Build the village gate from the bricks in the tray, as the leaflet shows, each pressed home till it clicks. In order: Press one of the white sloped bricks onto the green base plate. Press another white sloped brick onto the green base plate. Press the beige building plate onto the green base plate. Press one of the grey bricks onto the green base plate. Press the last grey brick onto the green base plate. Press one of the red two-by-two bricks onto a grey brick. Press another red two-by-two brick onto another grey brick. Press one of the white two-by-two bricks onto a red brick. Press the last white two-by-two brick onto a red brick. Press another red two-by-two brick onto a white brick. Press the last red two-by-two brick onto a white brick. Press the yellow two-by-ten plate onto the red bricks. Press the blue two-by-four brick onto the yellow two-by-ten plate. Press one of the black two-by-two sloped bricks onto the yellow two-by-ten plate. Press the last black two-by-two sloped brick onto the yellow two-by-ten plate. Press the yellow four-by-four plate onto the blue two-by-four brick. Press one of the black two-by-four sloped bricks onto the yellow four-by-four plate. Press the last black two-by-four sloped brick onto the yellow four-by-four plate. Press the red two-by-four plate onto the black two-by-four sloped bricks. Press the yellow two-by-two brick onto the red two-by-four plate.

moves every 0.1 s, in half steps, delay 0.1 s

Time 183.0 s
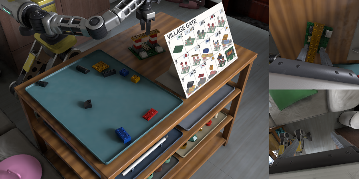C542 R236702630500600500430500572110e252665698 L506699581502600501547500412041e451669540

L486476407503528490500
L483496397503530490521
L482508393503530490500
L482512393503530490500
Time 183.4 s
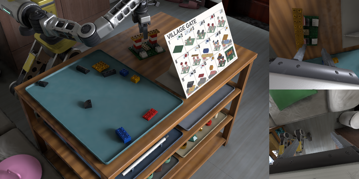C542 R236702630500600500430500572110e252665698 L503695561510600502528499404062e444669526

L482514393503530490500
L482514393501530492500
L484514391501530492500
L484514391499530490500
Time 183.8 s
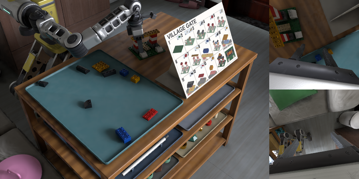C542 R236702630500600500430500572110e252665698 L499697538517599501506500400062e432672511

L482514391499530490500
L482514393499530490500
L482514391497530490500
L482514391497530490500e449514473
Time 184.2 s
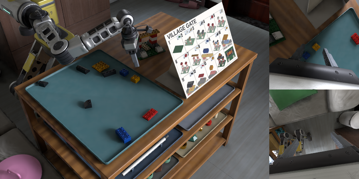C542 R236702630500600500430500572110e252665698 L496700515524597496484500401062e419674501

L482512391497530490500
L482512391495530489500
L481512388495530491500
L480514390495530491500
